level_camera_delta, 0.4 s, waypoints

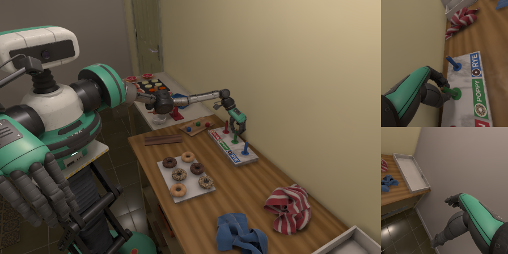R -232 304 268, 0 100 0, 85 0 -53, 96, tips 15 -12 123, 21 106 124, 4 106 125, -13 107 122, -28 104 102. L 253 749 1086, 1 100 2, -80 -1 60, 8, tips 16 -35 124, 24 -58 125, 6 -58 124, -10 -41 57, -21 -41 52. Base. Camera 841, 0 55 83, 100 0 0

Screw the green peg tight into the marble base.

R500500499500500500500 L500499499499505500492t501486495i499507498m499504499r500498499l500500500 B500500500
